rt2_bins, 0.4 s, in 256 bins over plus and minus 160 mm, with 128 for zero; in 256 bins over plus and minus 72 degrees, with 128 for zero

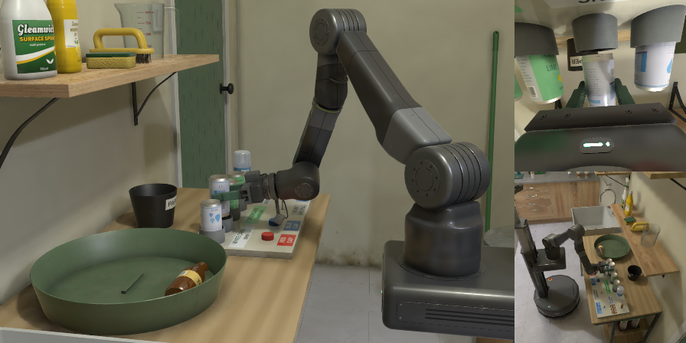R 588 -279 114, 98 4 -18, -4 100 0, 51. Base. Camera 189 1131 538, 20 -95 -24, -98 -21 -1

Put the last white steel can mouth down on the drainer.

0 128 128 116 128 128 128 145 128 128 128
